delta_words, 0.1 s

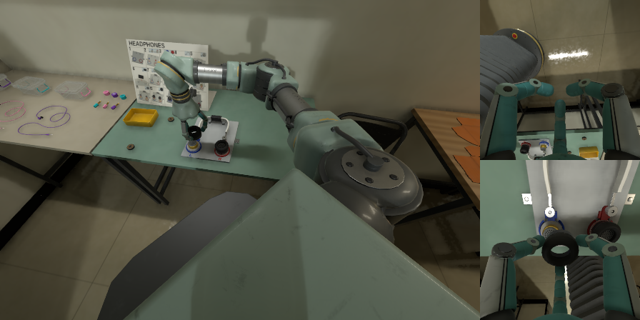R -187 468 462, 1 100 -1, 78 -1 -63, 54, tips 0 -35 146, 31 18 147, -30 17 147. L -467 382 -97, 0 100 0, -96 0 -28, 22, tips 0 19 133, 17 -10 132, -17 -9 133. Base. Head -41 55. Camera 582, 0 82 57, 100 0 0

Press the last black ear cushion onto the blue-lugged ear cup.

R left 20 away 1 tipaway 0 close 15t500502500i498499500m502499500 L right 0 open 1t500499500i500500500m500500500 B500500500 E501500
